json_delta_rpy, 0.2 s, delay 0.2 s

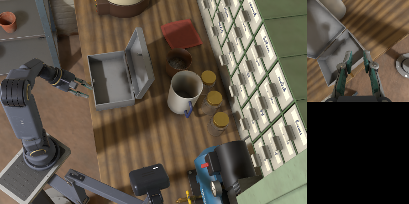R 387 0 1072, 38 -59 -71, -92 -16 -35, 25. Camera -86 -481 2393, 40 17 -90, 55 -83 9

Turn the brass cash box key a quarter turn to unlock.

{"arm": {"position": {"x": 9.1, "y": 30.9, "z": -20.6}, "rotation": {"roll": -6.5, "pitch": 1.3, "yaw": 7.3}}}
